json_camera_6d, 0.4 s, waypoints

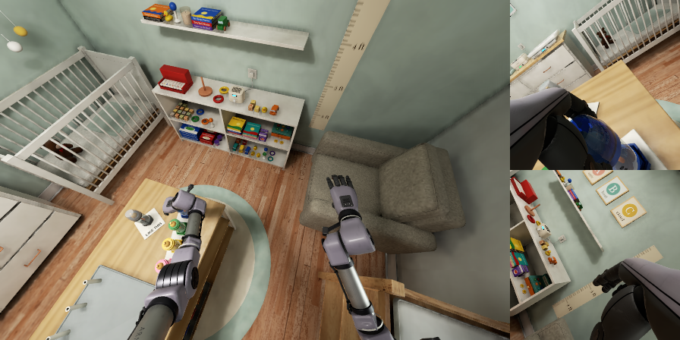R 315 92 677, 29 -3 96, -19 -98 3, 96, tips 15 -12 123, 26 105 124, 5 106 125, -16 106 122, -40 102 103. L -401 193 898, 0 48 88, 99 13 -7, 46, tips 14 -17 124, 23 -79 125, 5 -79 125, -13 -72 121, -36 -85 110. Base. Camera 1800, 0 -49 -87
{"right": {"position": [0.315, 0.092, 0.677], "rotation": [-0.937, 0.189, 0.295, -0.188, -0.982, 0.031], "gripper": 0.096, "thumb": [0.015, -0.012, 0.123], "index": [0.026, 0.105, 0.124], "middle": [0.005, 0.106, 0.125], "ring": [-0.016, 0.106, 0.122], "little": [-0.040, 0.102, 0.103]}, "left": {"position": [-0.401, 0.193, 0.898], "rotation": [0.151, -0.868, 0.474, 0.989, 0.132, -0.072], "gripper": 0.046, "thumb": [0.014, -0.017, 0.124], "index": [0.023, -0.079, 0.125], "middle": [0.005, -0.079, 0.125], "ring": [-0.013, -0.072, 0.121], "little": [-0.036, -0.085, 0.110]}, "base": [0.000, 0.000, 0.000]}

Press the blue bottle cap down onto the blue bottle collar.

{"right": {"position": [0.315, 0.092, 0.677], "rotation": [-0.937, 0.189, 0.294, -0.188, -0.982, 0.031], "gripper": 0.096, "thumb": [0.015, -0.012, 0.123], "index": [0.026, 0.105, 0.124], "middle": [0.005, 0.106, 0.125], "ring": [-0.016, 0.106, 0.122], "little": [-0.040, 0.102, 0.103]}, "left": {"position": [-0.402, 0.197, 0.904], "rotation": [0.151, -0.867, 0.474, 0.989, 0.132, -0.073], "gripper": 0.031, "thumb": [0.020, -0.064, 0.105], "index": [0.021, -0.050, 0.117], "middle": [0.005, -0.062, 0.121], "ring": [-0.013, -0.072, 0.122], "little": [-0.036, -0.084, 0.110]}, "base": [0.000, 0.000, 0.000]}
